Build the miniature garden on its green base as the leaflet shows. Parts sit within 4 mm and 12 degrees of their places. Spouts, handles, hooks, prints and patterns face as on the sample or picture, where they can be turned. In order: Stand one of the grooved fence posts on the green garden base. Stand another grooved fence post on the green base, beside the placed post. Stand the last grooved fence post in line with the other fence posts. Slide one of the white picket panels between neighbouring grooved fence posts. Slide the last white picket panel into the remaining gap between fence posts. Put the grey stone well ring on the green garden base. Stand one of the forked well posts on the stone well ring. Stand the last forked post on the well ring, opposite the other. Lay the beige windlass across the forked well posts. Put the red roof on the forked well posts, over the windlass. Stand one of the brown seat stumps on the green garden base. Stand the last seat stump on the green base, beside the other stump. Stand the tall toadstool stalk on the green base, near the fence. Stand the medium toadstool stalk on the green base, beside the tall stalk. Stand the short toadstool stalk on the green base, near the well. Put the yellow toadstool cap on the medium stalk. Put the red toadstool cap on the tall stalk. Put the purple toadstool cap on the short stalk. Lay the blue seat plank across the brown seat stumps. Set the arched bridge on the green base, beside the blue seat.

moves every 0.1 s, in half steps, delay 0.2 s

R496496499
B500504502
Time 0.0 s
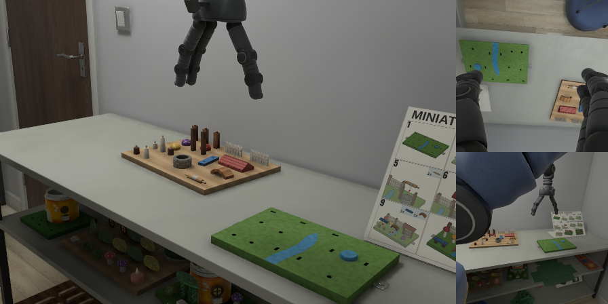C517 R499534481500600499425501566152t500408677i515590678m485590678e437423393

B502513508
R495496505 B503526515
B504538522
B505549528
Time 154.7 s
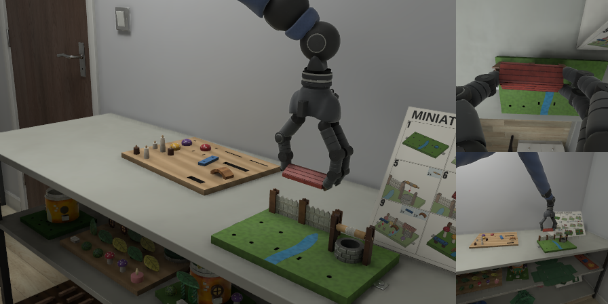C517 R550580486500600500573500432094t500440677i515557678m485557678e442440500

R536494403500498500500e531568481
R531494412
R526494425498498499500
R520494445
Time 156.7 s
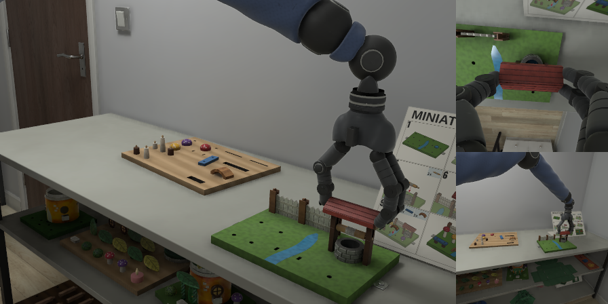C517 R563584455500600499575500434094t500440677i515557678m485557678e450460491

R497506501
R496502500
R494498499500502500500
hold
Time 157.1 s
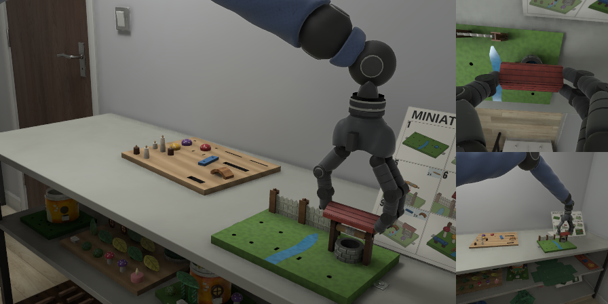C517 R564586455500600499575500434094t500440677i515557678m485556678e450461491

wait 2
Rt500511500i500491500m500491500
Rt500501500i500500501m500500501
Rt500498500i500502500m500502500
Rt500497500i500503500m500503500
Rt500497500i500503500m500503500
Rt500494500i500507500m500507500
Rt500496500i500506500
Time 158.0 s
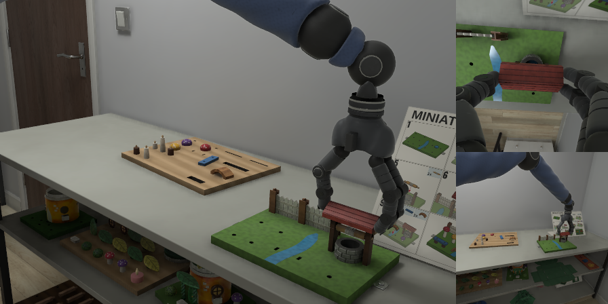C517 R563586455500600499575500434100t500437677i515559678m485559678e450462491

hold
hold
hold
hold
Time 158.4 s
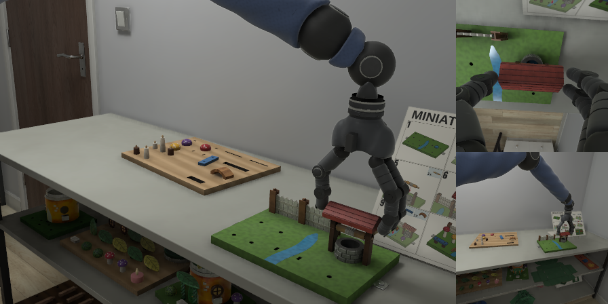C517 R563586455500600499575500434110t500433677i515565678m485565678e450461491

hold
R497480498
R495462502
R484450516500504500500
R470450533500508500500
R449460558500512500500e482444531
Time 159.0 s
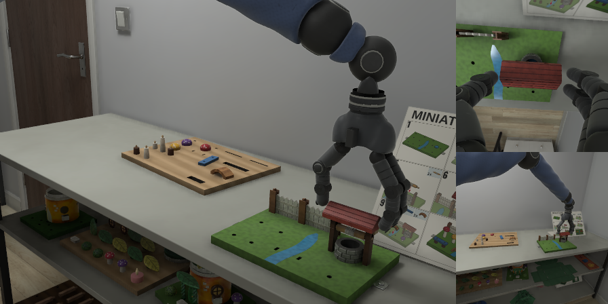C517 R563582455500600499575500433110t500433677i515565678m485566678e448456492

R434474577500516500500t500507500i500496500m500496500e476436539
R426482587500518500500t500515500i500489500m500489500
R424488586502518501500i500489500m500489500
R425490584502518501500t500508500i500489500m500489500
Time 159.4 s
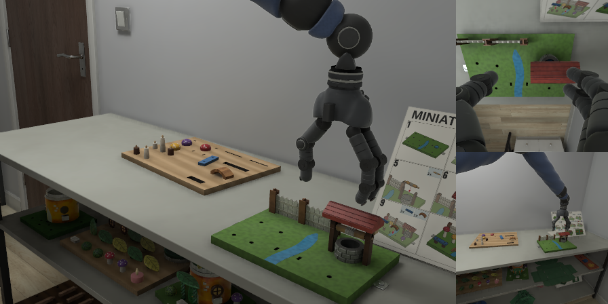C517 R552575469501600499567499426105t500436677i515564678m485564678e441438501

R425492584502518501500i500488499m500488499
R424492586502518501500t500501500i500488495m500488495
R425492584501518503500t500504500i500488490m500488490
R424492586501518503500t500510493i500487483m500487483
